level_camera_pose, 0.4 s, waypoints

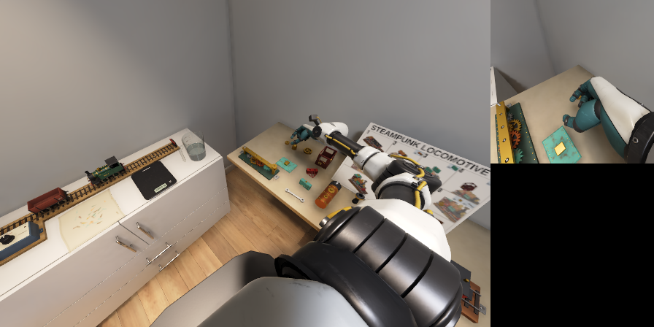R 243 554 662, -61 79 10, 16 0 99, 19, tips 15 23 124, 15 71 126, 6 43 74, -10 40 66, -21 39 60. Base. Head -34 48. Camera 677, 0 74 67, 100 0 0
R561638415439579510516500599019t500500500i500500500m500500500r500500500l500500500 B500500500 E500500

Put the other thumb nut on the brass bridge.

R560639416439579510516500599019t500499500m500500499l500500499 B574487500
